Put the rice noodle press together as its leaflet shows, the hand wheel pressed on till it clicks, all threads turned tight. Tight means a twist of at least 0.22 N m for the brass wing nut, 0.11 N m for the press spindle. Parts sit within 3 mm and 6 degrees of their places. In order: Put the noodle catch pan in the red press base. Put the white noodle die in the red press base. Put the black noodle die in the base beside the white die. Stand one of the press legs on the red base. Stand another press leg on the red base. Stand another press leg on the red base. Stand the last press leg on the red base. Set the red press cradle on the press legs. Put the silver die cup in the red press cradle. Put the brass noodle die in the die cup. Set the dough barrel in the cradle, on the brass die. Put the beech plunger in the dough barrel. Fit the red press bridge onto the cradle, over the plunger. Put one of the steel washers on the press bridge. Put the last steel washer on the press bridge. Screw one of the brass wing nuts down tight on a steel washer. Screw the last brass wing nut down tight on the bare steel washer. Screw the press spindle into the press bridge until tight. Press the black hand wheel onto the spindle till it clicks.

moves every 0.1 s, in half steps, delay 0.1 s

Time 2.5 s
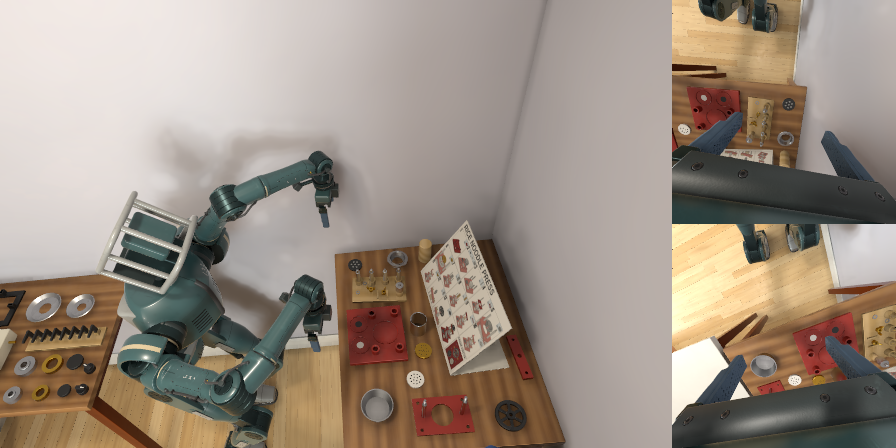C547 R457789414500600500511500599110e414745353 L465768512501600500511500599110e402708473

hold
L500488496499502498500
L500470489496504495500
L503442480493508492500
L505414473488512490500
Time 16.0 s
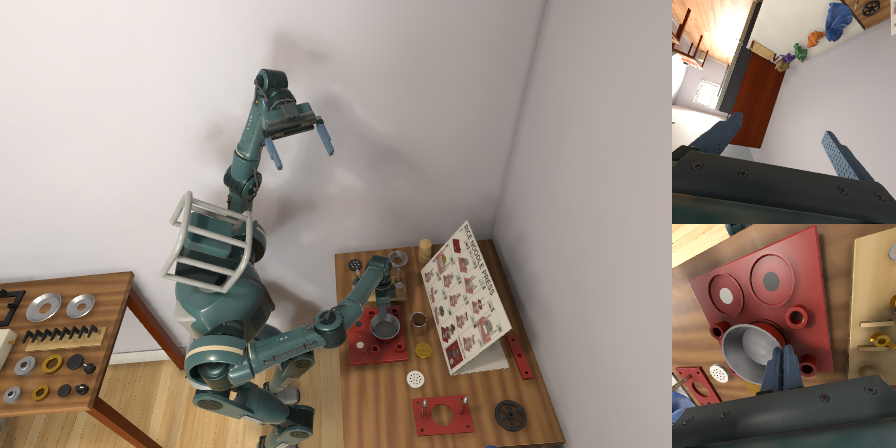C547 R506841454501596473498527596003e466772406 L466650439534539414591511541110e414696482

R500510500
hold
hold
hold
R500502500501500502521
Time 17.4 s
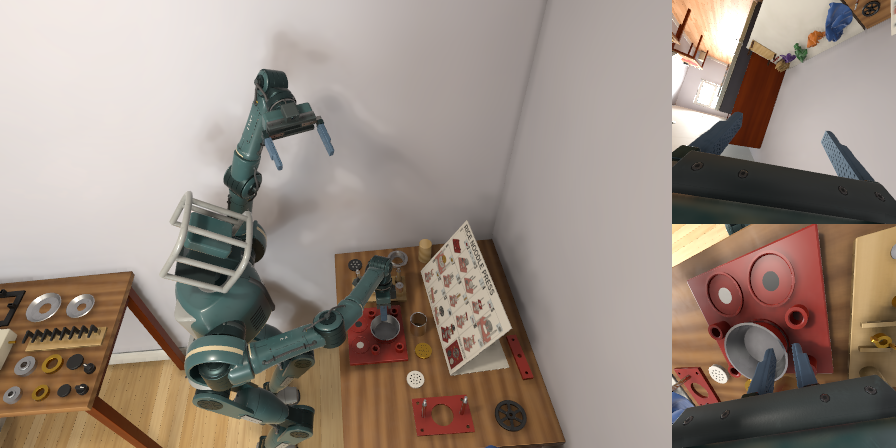C547 R506840454500596473497527596024e466772407 L466650439534539414591511541110e414696482

R521450447509500501540
R533476422511500500540
R539496404513500501540
R541500399513500501536
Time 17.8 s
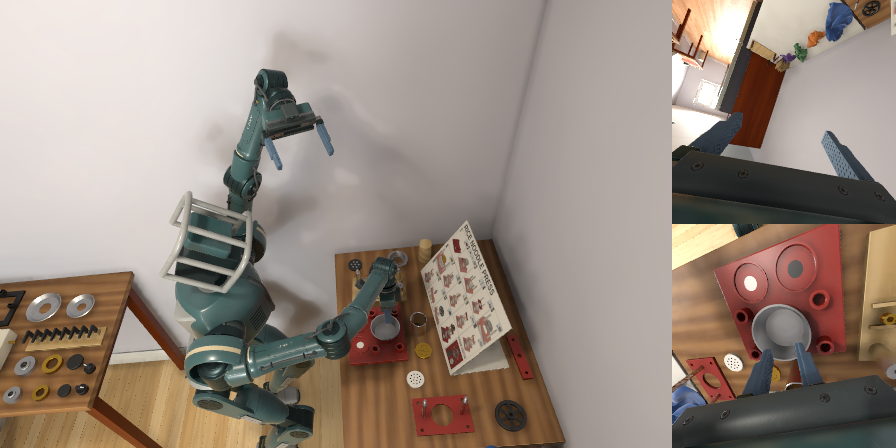C547 R509831446500597477497523597032e470766392 L466650439534539414591511541110e414696482

R541500399513500501500
R539500400513500500500
R539502398513500500500
R541500397513500501500
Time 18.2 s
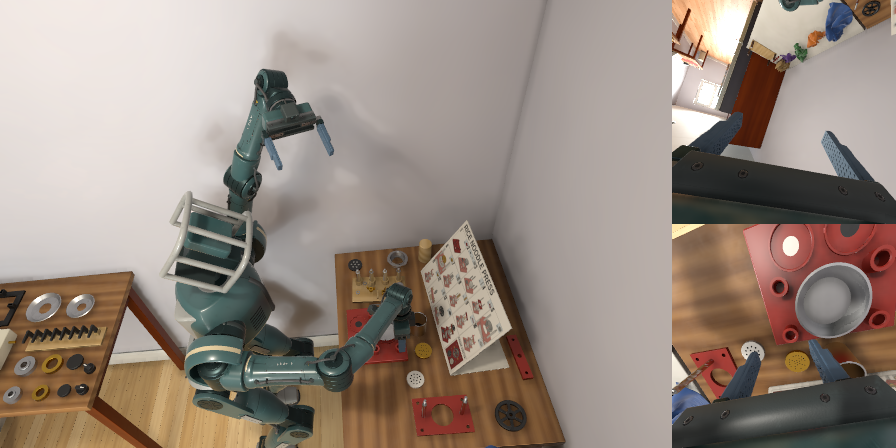C547 R518831422500599488497512599072e471766371 L466650439534539414591511541110e414696482

R535510412513500501500
R529528434513500500500
R518538461508500499500
R506536483504500500500
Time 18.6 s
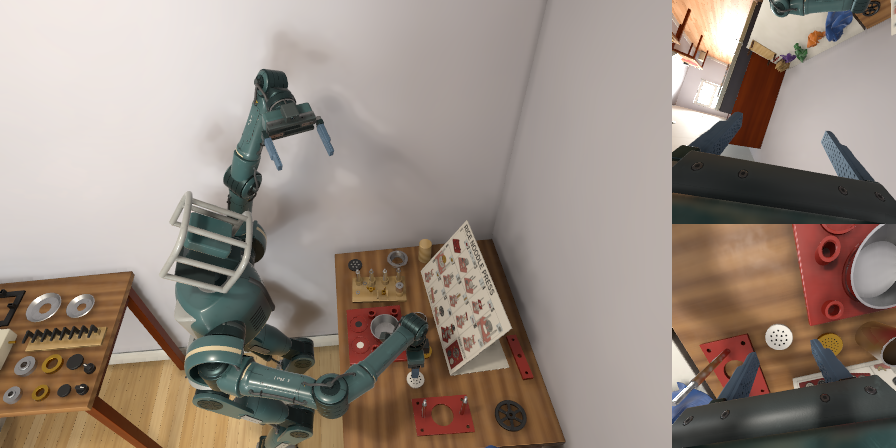C547 R525833404500600498497502600072e468769357 L466650439534539414591511541110e414696482

R500526496
R500512500
hold
hold
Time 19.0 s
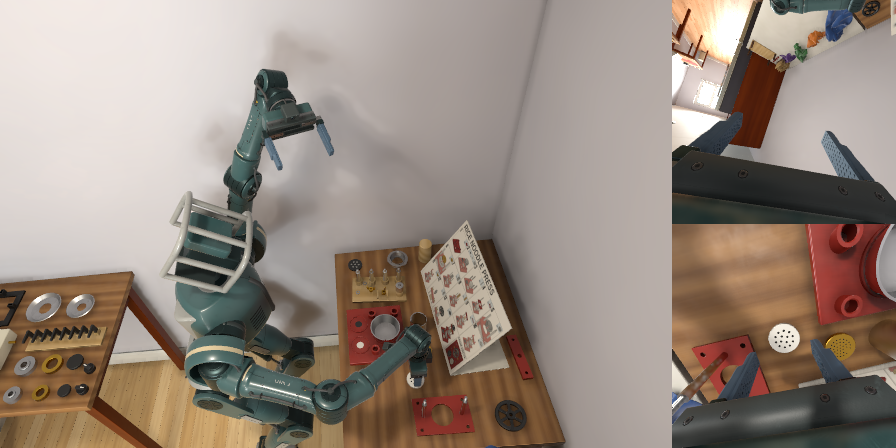C547 R526839401500600500497500600072e468772356 L466650439534539414591511541110e414696482

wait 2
R500514500
R500532500
R502550499
R503554501
